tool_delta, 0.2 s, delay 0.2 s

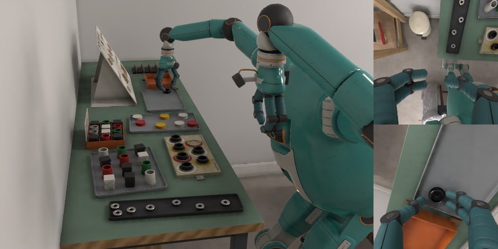R -80 619 1851, -2 100 0, -78 -1 -62, 39, tips 0 -29 146, 12 27 146, -12 28 147. L 181 384 869, 0 100 0, -19 0 98, 29, tips 0 23 129, 12 -22 131, -12 -22 131. Base. Camera 651, 1 40 92, 100 -2 0

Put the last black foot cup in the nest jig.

R501501510500500500472t500512498i500490499m500491498 L500500500500500500499t500500500i500500500m500500500 B500500500
